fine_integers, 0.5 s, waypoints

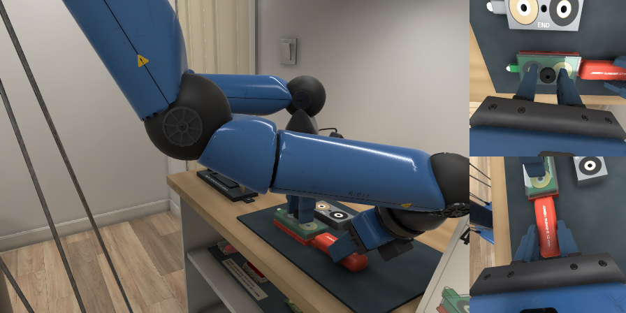R 493 -244 30, -8 66 -75, 99 12 0, 33. L 479 -122 48, 0 0 -100, -4 -100 0, 35. Base. Camera 123 -668 364, 36 88 -30, 92 -38 -2
49313,-24375,3011,-16780,-18822,-6378,3300,47925,-12165,4762,-31408,578,18,3461,0,0,0

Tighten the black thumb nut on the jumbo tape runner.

49307,-24373,2988,-16776,-18827,-6370,0,47925,-12136,4763,-27053,-15844,78,3460,-4,3,0
